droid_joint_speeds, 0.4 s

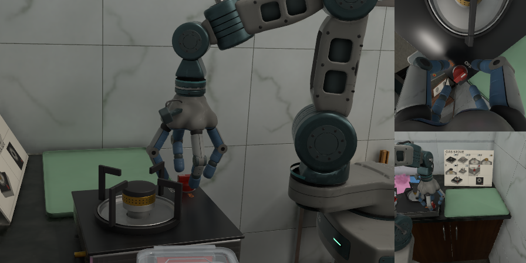R joints -20 33 -11 128 0 63 63, 467 1 109, 0 0 -100, 24 -97 0, 71, tips 0 -45 158, 46 0 157, 0 45 157, -45 0 157. Torso joints 554. Base. Camera 558 975 453, -11 -96 -26, -99 10 5

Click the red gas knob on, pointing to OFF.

[0.10, 0.19, -0.14, -0.22, -0.54, 0.34, 0.38, 0.55, 0.000, -0.003, 0.000, 0.000, 0.000, 0.000, 0.000, 0.000, 0.000, 0.000, 0.000, 0.000, 0.000, 0.000, 0.000, 0.000]
